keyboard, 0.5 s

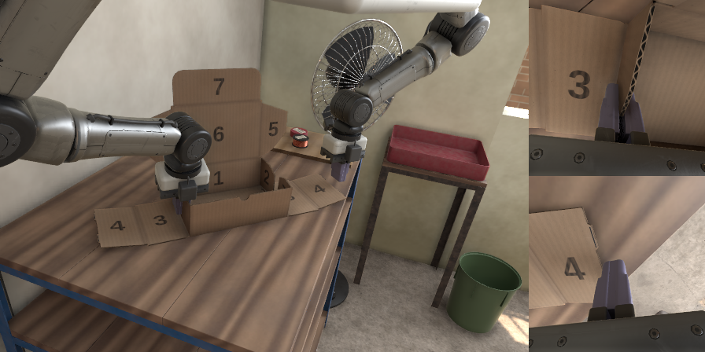R 221 447 870, 0 100 0, 90 0 43, 0. L -140 452 695, -11 97 23, 90 0 43, 3. Base. Camera 1329, 4 47 88, 100 -8 0

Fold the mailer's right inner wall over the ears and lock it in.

R> a1 f24
